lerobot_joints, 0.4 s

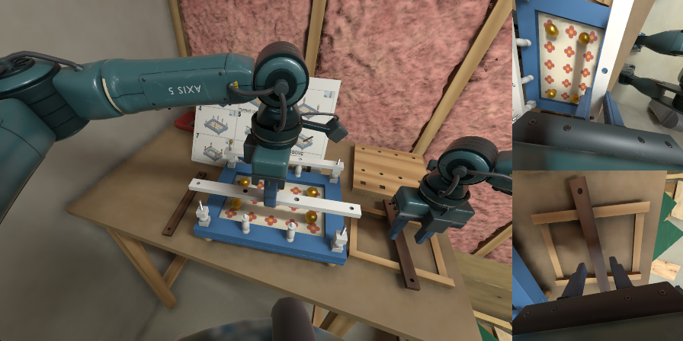R joints 97 60 -109 110 -91 76 -125, 426 -277 54, 1 0 -100, -9 -100 0, 42. L joints 97 19 -85 104 -82 96 -10, 390 18 182, 1 0 -100, -100 9 -1, 21. Torso joints 385. Base. Head 7 41. Camera 113 11 481, 75 10 -66, 13 -99 0
{"right_j1.pos": 96.9, "right_j2.pos": 59.9, "right_j3.pos": -109.3, "right_j4.pos": 110.2, "right_j5.pos": -91.5, "right_j6.pos": 75.9, "right_j7.pos": -125.1, "right_grip.pos": 39, "left_j1.pos": 97.1, "left_j2.pos": 19.5, "left_j3.pos": -85.0, "left_j4.pos": 104.5, "left_j5.pos": -82.1, "left_j6.pos": 95.6, "left_j7.pos": -9.6, "left_grip.pos": 19, "t1.pos": 384.8, "forward.pos": 0.0, "left.pos": 0.0, "turn_left.pos": 0.0, "pan.pos": 7.3, "tilt.pos": 41.3}

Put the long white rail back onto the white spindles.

{"right_j1.pos": 96.7, "right_j2.pos": 59.8, "right_j3.pos": -109.4, "right_j4.pos": 110.2, "right_j5.pos": -91.7, "right_j6.pos": 75.7, "right_j7.pos": -125.0, "right_grip.pos": 39, "left_j1.pos": 95.0, "left_j2.pos": 19.9, "left_j3.pos": -86.2, "left_j4.pos": 106.6, "left_j5.pos": -83.9, "left_j6.pos": 94.1, "left_j7.pos": -7.7, "left_grip.pos": 10, "t1.pos": 386.7, "forward.pos": 0.0, "left.pos": 0.0, "turn_left.pos": 0.0, "pan.pos": 7.4, "tilt.pos": 41.3}
